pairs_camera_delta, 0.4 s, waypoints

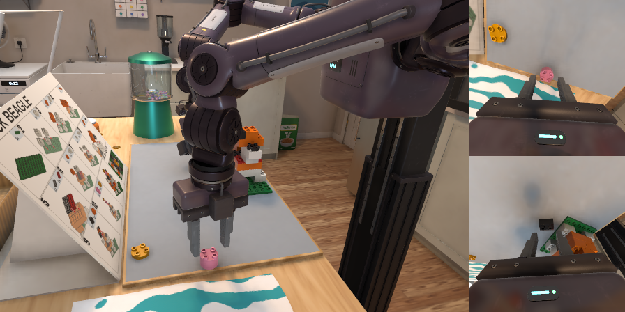R -61 6 842, 23 96 15, 68 -27 68, 37. L -41 147 538, -5 91 41, 88 -16 46, 44. Base. Camera 410, 5 -91 -41

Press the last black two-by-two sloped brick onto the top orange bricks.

R: position x=-1 y=+18 z=+8 rotation rx=+0.0 ry=+0.5 rz=+0.2 | L: position x=+0 y=+0 z=+1 | base forward=+0 left=+0 turn_left=+0.0
